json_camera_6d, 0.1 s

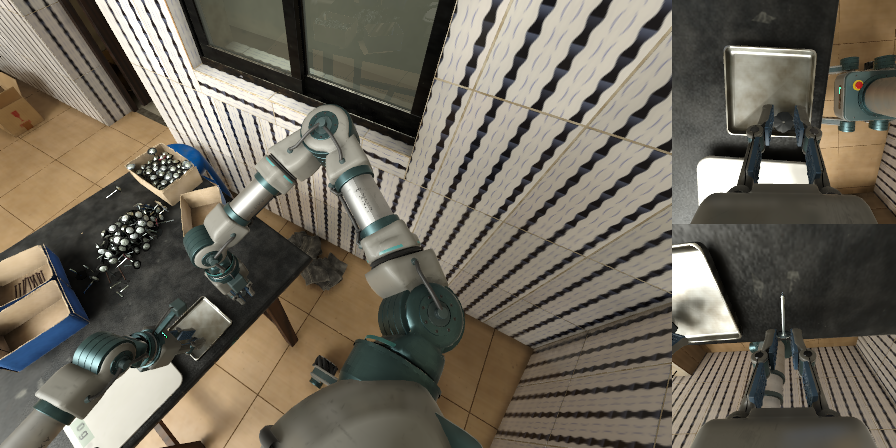R -230 176 765, 11 61 79, 66 -64 40, 16. L -337 271 720, 22 23 95, 80 51 -31, 25. Base. Camera 789, 0 -53 -85
{"right": {"position": [-0.230, 0.176, 0.765], "rotation": [-0.747, -0.475, 0.465, 0.656, -0.638, 0.403], "gripper": 0.016}, "left": {"position": [-0.337, 0.271, 0.720], "rotation": [0.558, -0.827, 0.065, 0.799, 0.515, -0.312], "gripper": 0.025}, "base": [0.000, 0.000, 0.000]}

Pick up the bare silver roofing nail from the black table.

{"right": {"position": [-0.219, 0.157, 0.765], "rotation": [-0.747, -0.473, 0.466, 0.656, -0.639, 0.402], "gripper": 0.014}, "left": {"position": [-0.338, 0.270, 0.720], "rotation": [0.558, -0.827, 0.066, 0.799, 0.514, -0.313], "gripper": 0.023}, "base": [0.000, 0.000, 0.000]}
